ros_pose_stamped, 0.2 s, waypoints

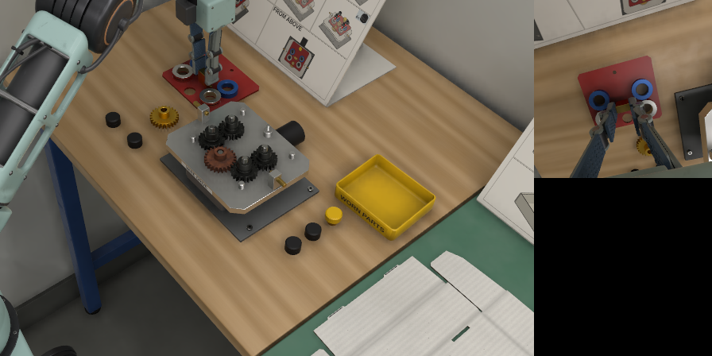R 587 315 43, 1 1 -100, 12 -99 -1, 25. Base. Camera 56 -583 939, 40 52 -75, 83 -56 6
pose: {position: {x: 0.5872, y: 0.3155, z: 0.0434}, orientation: {x: -0.998, y: -0.058, z: -0.003, w: 0.005}}
gripper: {position: 0.0251}
base: {forward: 0.0000, left: 0.0000, turn_left: 0.000}

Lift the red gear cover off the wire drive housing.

pose: {position: {x: 0.5865, y: 0.3152, z: 0.0412}, orientation: {x: -0.998, y: -0.058, z: -0.002, w: 0.005}}
gripper: {position: 0.0143}
base: {forward: 0.0003, left: 0.0002, turn_left: 0.000}
